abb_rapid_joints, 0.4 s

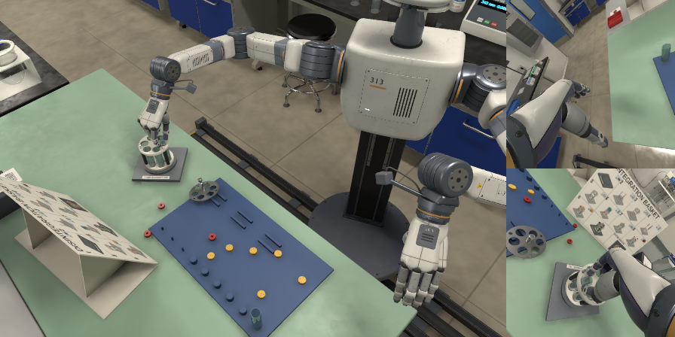R joints 116 121 -103 101 88 -63 -15, 330 -646 120, 3 -1 -100, 99 -10 3, 11, tips 15 28 124, 15 64 125, 6 45 63, -10 43 56, -22 42 51. L joints 80 30 -60 100 52 -98 56, 608 112 230, 0 0 -100, -100 0 0, 96, tips 15 12 123, 21 -106 124, 4 -106 125, -13 -107 122, -28 -104 102. Torso joints 627. Base. Camera 1084 14 1008, -61 -28 -74, -37 93 -6
T_ROB_R: MoveAbsJ [115.6,121.1,-103.4,101.2,88.2,-63.3,-15.2], vmax, fine, tool0;
T_ROB_R: g_MoveTo 10.9;
T_ROB_R: Set_thumb [15.2,28.4,124.4];
T_ROB_R: Set_index [15.1,63.9,125.3];
T_ROB_R: Set_middle [6.4,44.8,62.9];
T_ROB_R: Set_ring [-10.1,43.1,55.7];
T_ROB_R: Set_little [-22.0,41.8,50.8];
T_ROB_L: MoveAbsJ [80.0,30.4,-59.6,99.9,51.5,-97.8,55.9], vmax, fine, tool0;
T_ROB_L: g_MoveTo 96.0;
T_ROB_L: Set_thumb [15.1,12.0,123.1];
T_ROB_L: Set_index [21.1,-105.7,124.2];
T_ROB_L: Set_middle [4.0,-106.2,125.3];
T_ROB_L: Set_ring [-12.5,-106.9,121.5];
T_ROB_L: Set_little [-28.1,-104.4,102.2];
Set_torso [626.9];
Set_base [0.0,0.0,0.0];

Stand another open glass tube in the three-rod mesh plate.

T_ROB_R: g_MoveTo 21.4;
T_ROB_R: Set_thumb [15.2,20.9,124.5];
T_ROB_R: Set_index [15.4,71.3,125.4];
T_ROB_R: Set_middle [6.4,44.8,66.9];
T_ROB_R: Set_ring [-10.1,41.1,58.2];
T_ROB_R: Set_little [-21.5,39.8,52.8];
